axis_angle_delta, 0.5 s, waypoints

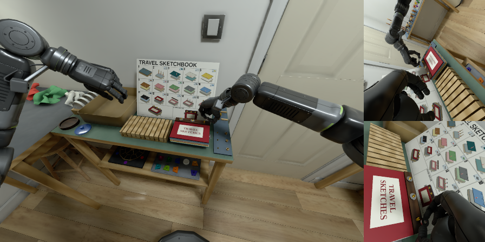R 589 -78 879, 0 0 -100, 72 69 0, 5, tips 18 32 106, 18 61 108, 6 43 67, -10 41 59, -22 40 54. L 532 273 1021, 42 -6 -90, 12 99 0, 30, tips 15 -24 124, 24 -69 125, 6 -69 125, -10 -40 66, -22 -39 59. Base. Head 4 33. Camera 174 8 1257, 73 6 -68, 7 -100 -1

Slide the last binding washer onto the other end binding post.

right position: 0.7 0.6 -0.6; rotation: 0.20 -0.62 -0.76 1.5; gripper: 0.3; thumb: 0.0 0.1 -0.1; index: 0.0 -0.3 -0.2; middle: 0.0 0.0 0.0; ring: 0.0 0.0 0.0; little: 0.1 0.0 0.0
left position: 0.0 0.0 0.0; thumb: 0.0 0.0 0.0; index: 0.0 0.1 0.0; middle: 0.0 0.1 0.0; ring: 0.0 0.0 0.0; little: 0.0 0.0 0.0
base: 0.0 0.0 0.0
